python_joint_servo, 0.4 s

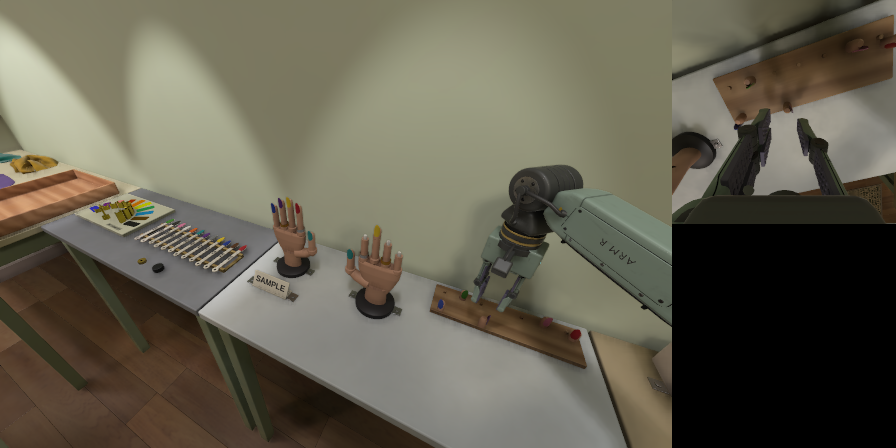R joints 61 104 -78 100 -74 99 -120, 712 -75 902, 0 1 -100, -31 -95 -1, 33. Torso joints 569. Base. Camera 235 41 1319, 75 39 -54, 46 -89 0
arm.servo_j([1.061, 1.813, -1.360, 1.741, -1.285, 1.729, -2.098])
arm.gripper.move(0.033)
torso.move(0.569)
base.move(0.000, 0.000, 0.000)

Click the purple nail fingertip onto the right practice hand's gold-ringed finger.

arm.servo_j([1.073, 1.789, -1.393, 1.763, -1.321, 1.700, -2.075])
